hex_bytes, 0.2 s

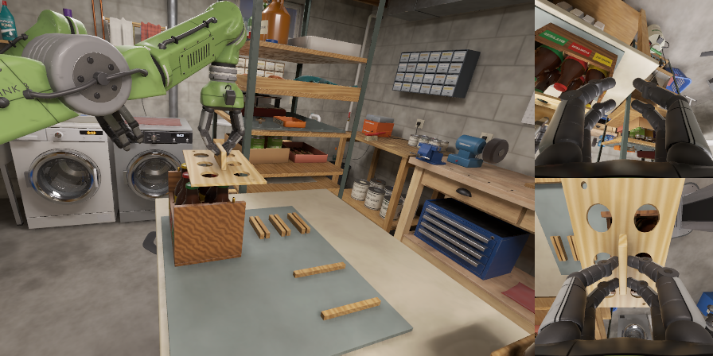R -95 168 631, 0 100 0, -93 0 -37, 5, tips 18 -11 146, 18 10 146, -18 9 146, -18 -13 146. L -338 191 694, 37 90 24, -71 10 69, 23, tips 19 20 146, 18 -20 147, -18 -20 146, -18 20 146. Base. Camera 431, 4 34 94, 99 -11 0

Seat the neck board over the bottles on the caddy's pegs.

71590C876800800800FFF800800800800800800800800800800800800800800800800800800D0D800800800800800800800800800800800800800800800
